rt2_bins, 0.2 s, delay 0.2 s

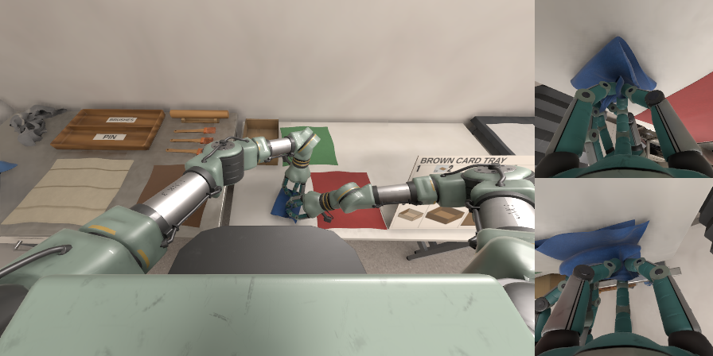R 375 -89 846, 17 68 -71, -60 65 47, 4, tips 0 -13 148, 10 4 147, -6 1 148. L 441 -109 845, -28 7 -96, 81 -52 -27, 4, tips 0 3 146, 10 -10 147, -10 -9 147. Base. Head 0 57. Camera 96 -3 1494, 54 0 -84, 0 -100 0

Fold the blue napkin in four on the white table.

0 128 128 127 128 128 128 247 128 128 128 128 128 128 128 128 128 128 128 127 128 128 128 255 128 128 128 128 128 128 128 128 128 128 128 128 128 128
